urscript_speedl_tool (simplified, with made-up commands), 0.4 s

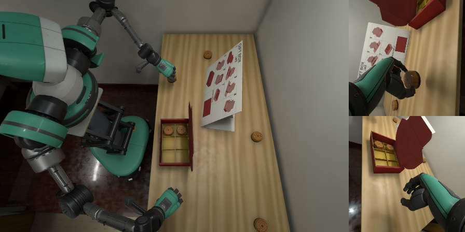R -53 828 -17, 1 100 0, 67 0 74, 20, tips 15 29 124, 21 64 125, 4 64 125, -13 65 122, -27 67 109. L -46 880 642, 33 90 29, -69 2 73, 35, tips 15 -11 124, 15 -79 125, 6 -45 63, -10 -42 57, -22 -41 52. Base. Camera 1758, -3 92 40, 100 3 0

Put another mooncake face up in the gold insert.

right: speedl(in_tool([0.000, 0.000, 0.000, 0.00, 0.00, 0.00]), a=5)
right: rq_move(202)
right: set_thumb([0.000, 0.000, 0.000])
right: set_index([0.000, 0.000, 0.000])
right: set_middle([0.000, 0.000, 0.000])
right: set_ring([0.000, 0.000, 0.000])
right: set_little([0.000, 0.000, 0.000])
left: speedl(in_tool([0.128, -0.181, -0.084, 0.00, 0.00, 0.00]), a=5)
left: rq_move(202)
left: set_thumb([0.000, 0.000, 0.000])
left: set_index([0.000, 0.000, 0.000])
left: set_middle([0.000, 0.001, -0.002])
left: set_ring([0.001, -0.004, -0.002])
left: set_little([0.000, 0.000, 0.000])
set_base([0.000, 0.000, 0.000])
